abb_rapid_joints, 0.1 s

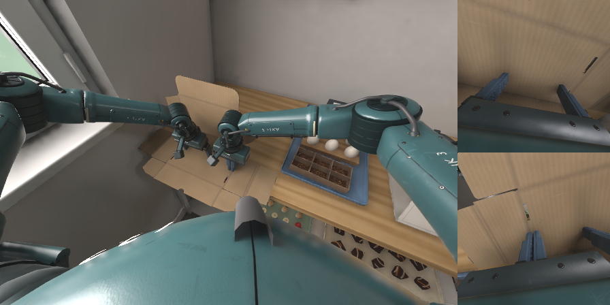R joints 83 4 -108 78 -96 71 -83, 451 33 855, 4 -1 -100, 36 93 0, 3. L joints 89 37 -116 92 -103 53 -137, 515 173 857, 23 -8 -97, 32 95 0, 100. Torso joints 432. Base. Head 6 50. Camera 99 7 1356, 64 7 -76, 10 -99 0
T_ROB_R: MoveAbsJ [82.7,4.1,-107.9,77.6,-95.5,70.9,-83.1], vmax, fine, tool0;
T_ROB_R: g_MoveTo 2.7;
T_ROB_L: MoveAbsJ [88.7,37.0,-116.3,92.4,-102.6,52.6,-136.9], vmax, fine, tool0;
T_ROB_L: g_MoveTo 99.9;
Set_torso [431.6];
Set_base [0.0,0.0,0.0];
Set_head [5.9,50.1];

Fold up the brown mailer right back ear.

T_ROB_R: MoveAbsJ [81.9,4.9,-107.5,77.3,-93.9,70.8,-85.8], vmax, fine, tool0;
T_ROB_R: g_MoveTo 0.0;
T_ROB_L: MoveAbsJ [88.0,37.1,-116.8,92.5,-103.0,52.4,-136.7], vmax, fine, tool0;
T_ROB_L: g_MoveTo 100.0;
Set_torso [429.6];
